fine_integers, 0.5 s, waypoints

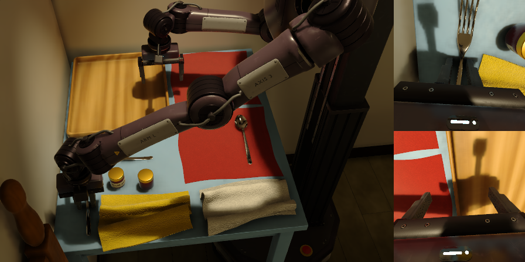R 409 -179 82, 0 0 -100, 100 0 0, 110. L 646 223 13, 4 1 -100, -100 -9 -4, 26. Base. Camera 425 891 1039, -8 -65 -75, -99 12 0
40901,-17920,8240,-22227,-22189,-8,11000,64572,22300,1286,-22956,21012,-348,2561,0,0,0

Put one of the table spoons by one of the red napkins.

40921,-17906,8234,-22226,-22188,-11,11000,64530,22306,1271,-22971,21034,-317,1961,-8,-1,0
